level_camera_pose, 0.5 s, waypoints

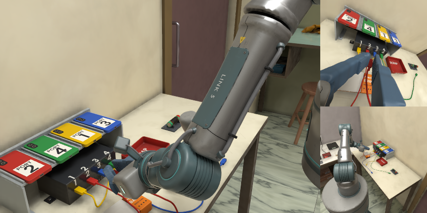R -99 406 570, -56 46 69, 68 -22 70, 11. Camera 526, 0 41 91, 100 1 0
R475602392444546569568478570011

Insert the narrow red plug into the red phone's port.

R446601385431545557553478582008
